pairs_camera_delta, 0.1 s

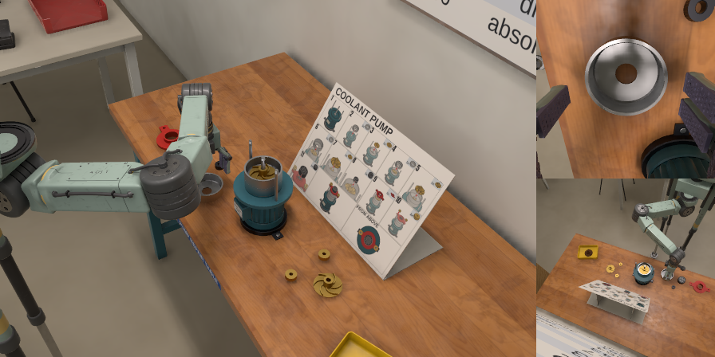R -168 -11 1473, 0 74 68, 87 -33 36, 104. Base. Camera 1809, 0 -73 -68

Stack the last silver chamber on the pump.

position x=+0 y=+20 z=+18 rotation rx=+0.2 ry=-0.1 rz=-0.1 grip=-2 | base forward=+0 left=+0 turn_left=+0.0
